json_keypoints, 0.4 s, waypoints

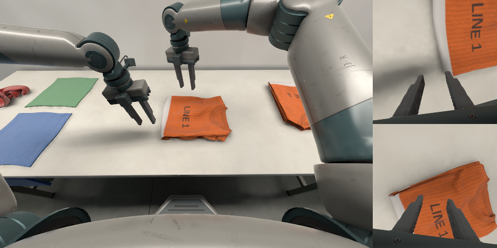R 653 -4 924, -3 -16 -99, -47 -87 15, 53. L 447 162 904, 0 -17 -99, -2 -99 17, 47. Base. Head 0 52. Camera 131 1 1290, 61 0 -79, 0 -100 0
{"right": {"points": [656.7, 14.7, 1042.2, 670.5, 27.4, 918.3, 636.2, -35.8, 929.3]}, "left": {"points": [447.3, 182.0, 1022.7, 446.3, 128.7, 910.0, 447.6, 194.9, 898.7]}, "base": [0.0, 0.0, 0.000], "head": [0.000, 0.907]}

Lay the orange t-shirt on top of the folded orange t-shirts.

{"right": {"points": [660.6, 103.6, 1006.4, 663.9, 109.3, 881.9, 653.7, 44.1, 897.0]}, "left": {"points": [459.8, 150.8, 1000.9, 458.5, 92.1, 891.5, 460.6, 154.5, 876.7]}, "base": [0.0, 0.1, 0.000]}
